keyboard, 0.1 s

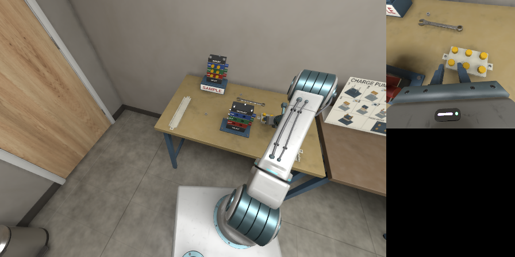R 481 736 622, -1 71 71, 100 0 0, 33. Base. Camera 808, 0 80 59, 100 0 0

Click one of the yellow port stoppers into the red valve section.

> f7 w6
